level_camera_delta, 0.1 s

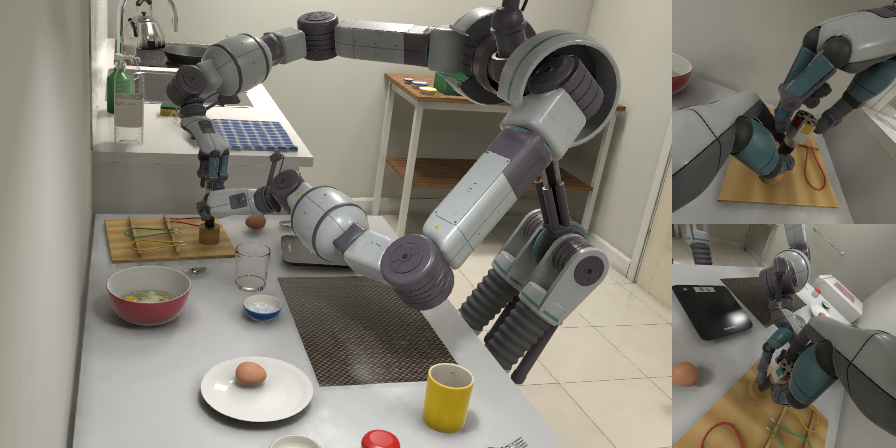R -243 646 1784, 0 100 -1, 56 -1 -83, 29, tips 21 24 153, 22 92 155, 9 54 93. L -241 714 1777, -44 57 69, 85 0 53, 8, tips 22 -36 153, 24 -74 155, 9 -56 78. Base. Camera 808, 4 37 93, 99 -11 0

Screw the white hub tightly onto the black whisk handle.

R501500499502444500499t500499500i500500500m500500500 L500500500500500500492t502483495i502516495m500500499 B500500500
